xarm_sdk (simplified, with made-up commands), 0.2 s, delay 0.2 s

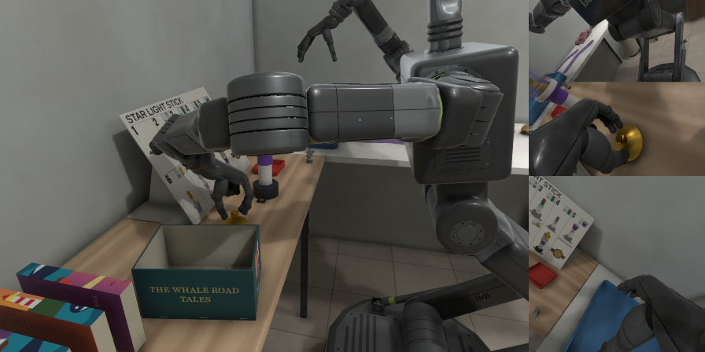R 375 -402 334, 0 0 -100, 100 0 0, 96, tips 15 -12 123, 21 106 124, 4 106 125, -13 107 122, -28 104 102. L 473 191 40, 0 0 -100, 64 77 0, 32, tips 15 -23 125, 23 -70 125, 6 -70 125, -10 -40 66, -21 -40 60. Base. Camera 198 812 415, 28 -88 -39, -96 -29 -3
right.set_servo_cartesian([375.1, -402.5, 334.0, -179.8, -0.1, 89.9])
right.set_gripper_position(850)
right.move_thumb(15.0, -12.0, 123.1)
right.move_index(21.1, 105.6, 124.2)
right.move_middle(4.0, 106.3, 125.3)
right.move_ring(-12.5, 106.7, 121.6)
right.move_little(-28.1, 104.4, 102.2)
left.set_servo_cartesian([473.1, 190.8, 40.3, -179.9, 0.1, 140.2])
left.set_gripper_position(284)
left.move_thumb(14.9, -23.1, 124.5)
left.move_index(23.3, -70.2, 125.1)
left.move_middle(6.1, -70.2, 124.8)
left.move_ring(-10.0, -40.3, 66.1)
left.move_little(-21.5, -39.5, 59.8)
base.move(0.0, 0.0, 0.0)

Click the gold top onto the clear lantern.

right.set_servo_cartesian([375.1, -402.6, 334.0, -179.8, -0.1, 89.9])
left.set_servo_cartesian([472.9, 190.9, 39.6, -179.9, 0.2, 140.2])
left.set_gripper_position(197)
left.move_thumb(14.9, -29.1, 124.5)
left.move_index(23.3, -66.2, 126.1)
left.move_middle(6.1, -66.2, 125.8)
left.move_ring(-10.0, -40.4, 66.2)
left.move_little(-21.1, -39.8, 59.5)
base.move(0.0, -0.1, 0.0)
